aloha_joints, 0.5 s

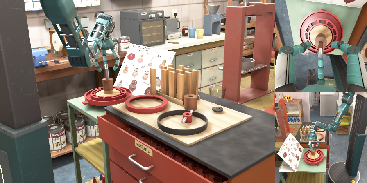R joints -21 24 97 19 -85 154, 512 208 116, 1 1 -100, -62 -79 -1, 66, tips 0 -41 152, 36 21 153, -36 21 152. Torso joints 834. Base. Camera -541 -871 481, 73 61 -32, 63 -77 -4
[-0.374, 0.427, 1.700, 0.333, -1.490, 2.693, 0.45, 0.000, -0.041, 0.152, 0.036, 0.021, 0.153, -0.036, 0.021, 0.152, 0.834, 0.000, 0.000, 0.000]

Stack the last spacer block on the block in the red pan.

[-0.175, 0.420, 1.946, 0.331, -1.728, 2.779, 0.45, 0.000, -0.041, 0.152, 0.035, 0.021, 0.152, -0.036, 0.020, 0.152, 0.834, 0.000, 0.000, 0.000]
